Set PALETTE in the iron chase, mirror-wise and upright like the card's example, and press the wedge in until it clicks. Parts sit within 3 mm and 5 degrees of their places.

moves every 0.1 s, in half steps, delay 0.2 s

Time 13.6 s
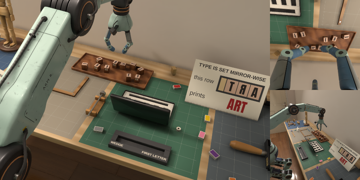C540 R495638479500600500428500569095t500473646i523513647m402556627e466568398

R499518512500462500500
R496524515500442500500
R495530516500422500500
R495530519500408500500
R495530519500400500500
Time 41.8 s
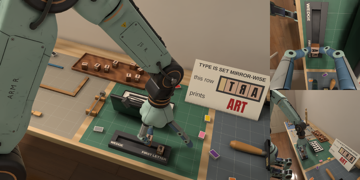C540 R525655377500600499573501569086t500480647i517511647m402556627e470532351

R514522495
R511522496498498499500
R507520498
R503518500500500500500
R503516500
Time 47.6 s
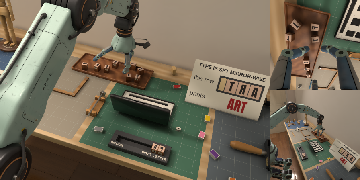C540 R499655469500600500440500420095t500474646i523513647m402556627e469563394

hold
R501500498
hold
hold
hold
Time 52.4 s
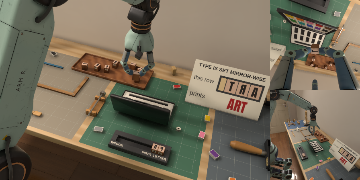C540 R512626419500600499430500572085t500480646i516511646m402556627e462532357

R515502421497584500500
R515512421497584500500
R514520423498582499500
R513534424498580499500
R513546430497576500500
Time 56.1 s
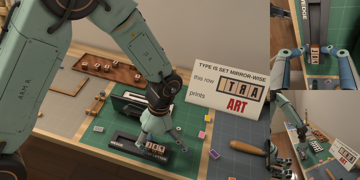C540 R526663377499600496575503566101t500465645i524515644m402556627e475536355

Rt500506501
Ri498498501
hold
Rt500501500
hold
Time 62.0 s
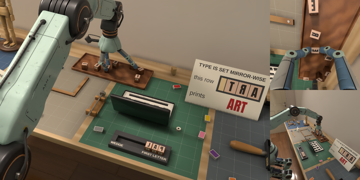C540 R485663480500600500561501579086t500481647i517512648m402556627e463572402

hold
hold
R500496500
R500488500
R500474500
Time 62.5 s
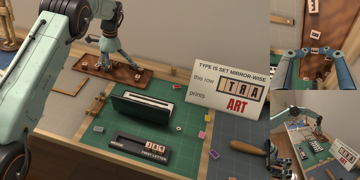C540 R485663480500600500561501579085t500480646i516511646m402556627e463572402

R501460496
R508444473
R517434445500502500500
R525432418
R531434400500504500500
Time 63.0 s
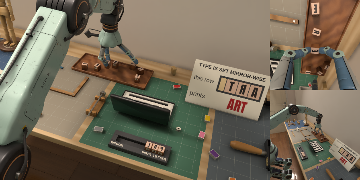C540 R486652476500600500561500579085t500479646i516511646m402556627e463562395

R534440390500506500500
R535444385
R535448381497504500500
R537454380497506500500
R537462380497506500500
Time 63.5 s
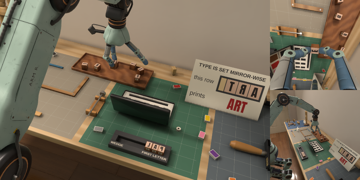C540 R495636447500600501564499577085t500479646i516511646m402556627e462539371

R538468378498506499500
R540474372498506499500
R539482374497506500500
R539498376497506500500
R537516375
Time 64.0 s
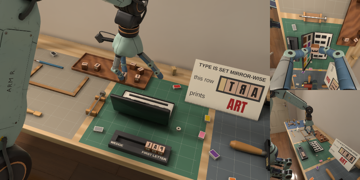C540 R505627414500600501568499573085t500479646i516511646m402556627e456527350

R533544387498504499500
R530570405498506499500
R523588434
R512592461497502500500
R505576481498502499500
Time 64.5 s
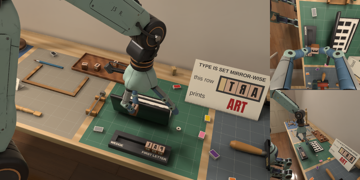C540 R514641383500600501572499570085t500479646i516511646m402556627e456526345

R503556492
R501532498
R500516500
hold
R500502500
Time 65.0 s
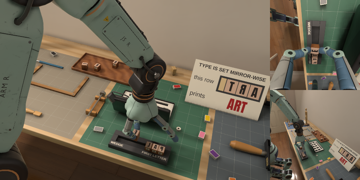C540 R514654380500600501572499569085t500479646i516511646m402556627e463529350

hold
hold
R502500501
R506504499
R512510497497496500500
R518514496496492502500
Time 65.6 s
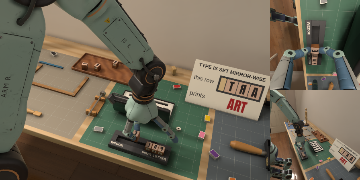C540 R515655380500600501572499569085t500479646i516511646m402556627e464529350

R524520495496492502500
R522524494
R512524497
R503520500
R501518498
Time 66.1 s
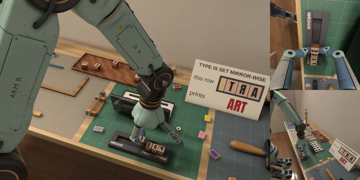C540 R520661379499600498569502572085t500479646i516511646m402556627e470533354

R505514496
R507508498
R506504499
hold
R501500498
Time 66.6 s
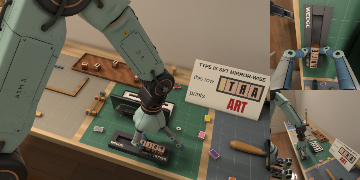C540 R521663379499600498569502572085t500480646i516511646m402556627e473534355

hold
hold
Rt500495500i507504500
Rt500492500i510506499
Rt500490500i509505498
Rt500495500i508504499
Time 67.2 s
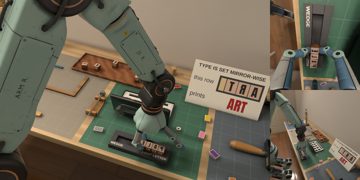C540 R521663379499600498569502572091t500476646i520513646m402556627e473534355

Rt500501500i501500501
Ri498498502
Rt500503501
hold
hold
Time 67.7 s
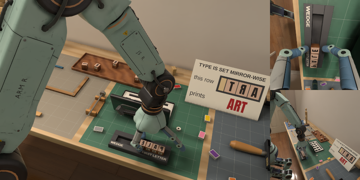C540 R521663379499600498569502572096t500473646i525515646m402556627e473534355

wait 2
R500496500
R500490500
R500476500
R500462503500498500500
R501442506500488500500
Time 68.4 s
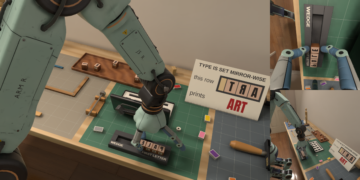C540 R521662379499600498569502572094t500474647i523514646m402556627e471533354

R500424510502474501500
R499412527503462502500
R498410546503454502500
R497420570503446502500
R496442588505442504500
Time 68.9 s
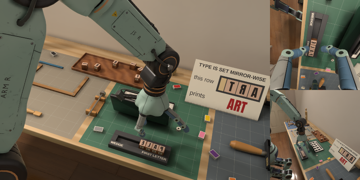C540 R521642383499600500551501586094t500474647i523514646m402556627e461528348

R494466596505440504500
R494482601506436502500
R494496604507434500500
R495504602508432499500
R495512599508432499500
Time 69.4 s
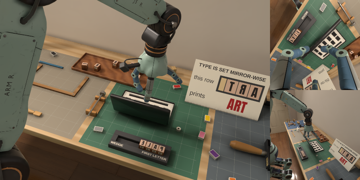C540 R520630408497600502496498600094t500474647i523514646m402556627e465532356

R495516599510432500500
R495520599510432500500
R494522596510434497500
R493526598510432497500
R494530596510434497500
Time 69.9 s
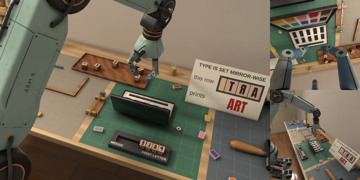C540 R518634438494600506431491572094t500474647i523514646m402556627e472542371

R496534598511436496500
R495534599511440496500
R495538599510442497500
R496540598510446497500
R496542590510456497500
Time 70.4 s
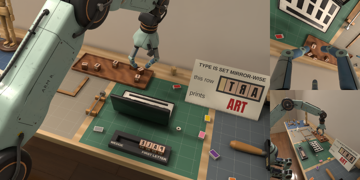C540 R517642462492599509404490525094t500474647i523514646m402556627e477561388

R497540576508466496500
R498536556505476496500
R498528536504484498500
R500518520
R501512508503496500500
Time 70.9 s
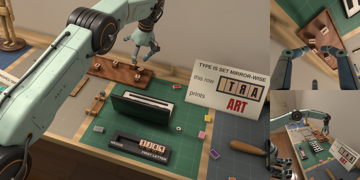C540 R516652483491599511401492490094t500474647i523514646m402556627e480584400

hold
R500500500
hold
hold
R501502498
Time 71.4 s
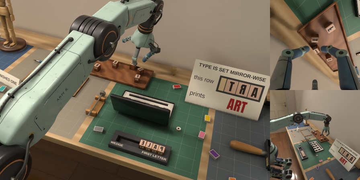C540 R516654485490599513401492487094t500474647i523514646m402556627e480586401

R502504497
R506508492500502500500
R508514489500504500500
R508522489
R507526490500502500500
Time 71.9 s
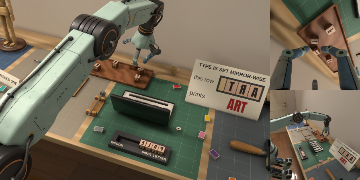C540 R517656483491599513401492489094t500474647i523514646m402556627e481585400

R505526494
R502522497
R501514498
R502506501
hold
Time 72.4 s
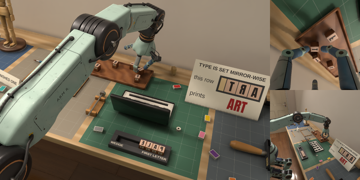C540 R518662482491599513401492489094t500474647i523514646m402556627e481585400

R500502500
hold
hold
Rt500507500i494496501
hold
Ri494496500
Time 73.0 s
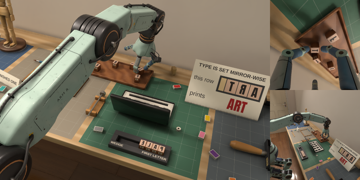C540 R518663482491599513401492489094t500474647i523514646m402556627e481585400

Rt500503500
Rt500504499i494496498
Rt500506498i493494497
Rt500506497i492493496
Rt500507496i492491495
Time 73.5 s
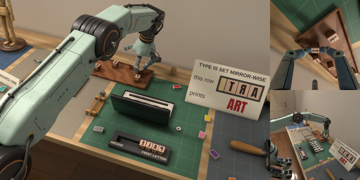C540 R518663482491599513401492489087t500480647i518512647m402556627e481585400

Rt500507496i492489494
Rt500508496i492487494
hold
hold
R500496500
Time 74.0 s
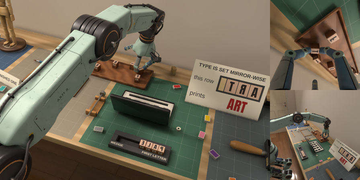C540 R518663482491599513401492489085t500480646i516511647m402556627e481585400

R500488500
R500476500
R500462497500502500500
R497448478497510500500
R496440456494522501500
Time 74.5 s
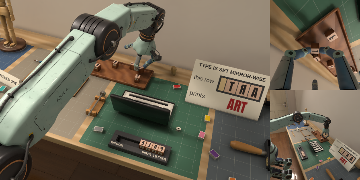C540 R518659482491599513401492490085t500480646i516511647m402556627e481583399

R494434432494536501500
R493436417494546501500
R491442410492552501500
R490448407492556501500
R490454407492560501500
